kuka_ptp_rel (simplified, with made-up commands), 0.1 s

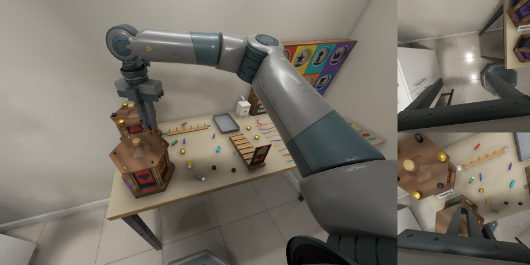R joints 105 11 -87 91 -75 96 -69, 568 39 199, -1 -1 -100, -50 -87 1, 17. L joints -7 118 19 101 119 -94 18, 458 537 295, 0 0 -100, 0 -100 0, 128. Torso joints 594. Base. Head -16 42. Camera 135 -20 526, 71 -21 -67, -27 -96 0

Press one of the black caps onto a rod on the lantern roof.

R: GRIP(0.0)
